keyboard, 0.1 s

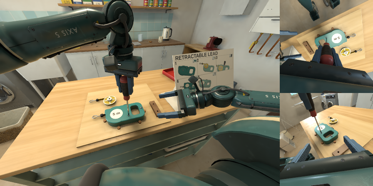R 93 291 285, -91 38 18, 20 1 98, 110. L -52 206 280, 0 100 0, -94 0 34, 29. Base. Camera 399, 0 62 78, 100 0 0

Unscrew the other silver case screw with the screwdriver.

L> f1 x28
